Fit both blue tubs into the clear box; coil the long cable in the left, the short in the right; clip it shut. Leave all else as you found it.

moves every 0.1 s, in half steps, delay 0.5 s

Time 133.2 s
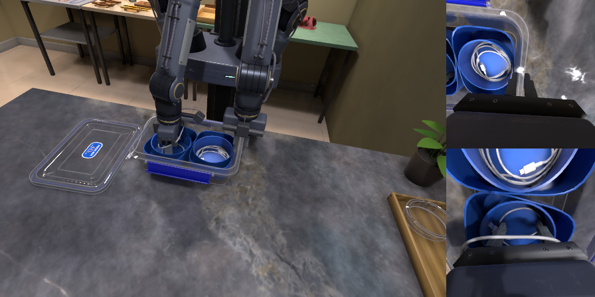C542 R471638396500600500473500404063e490510426 L523623386499600500598501481014e527491416

R500486502500614500500
R499490502500570500500
R499496502500528500500
hold
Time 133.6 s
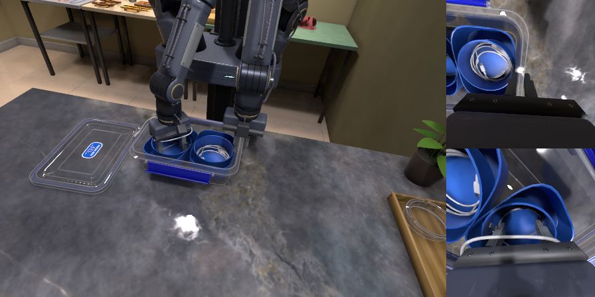C542 R471637396500600500408500461063e500514430 L523623386499600500598501481014e527491416

R500500500
hold
hold
hold
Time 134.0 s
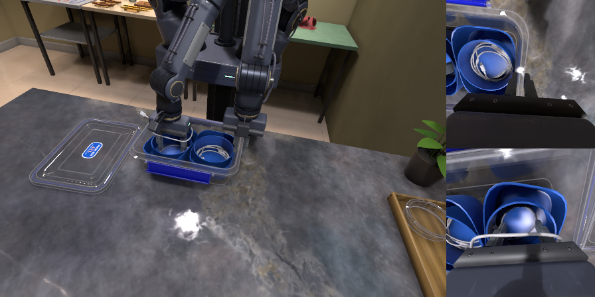C542 R471635396500600500403500525063e504515432 L523623386499600500598501481014e527491416

R499498502500498500460
R499498502500500500460
R500498502500500500460
hold
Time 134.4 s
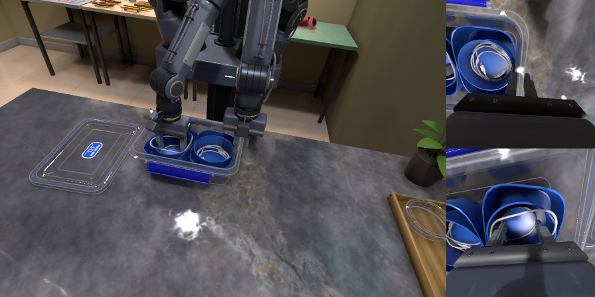C542 R471636396500600500403500525063e504516432 L523623386499600500598501481014e527491416

R500500502498500500460
R499500502498500500470
hold
hold
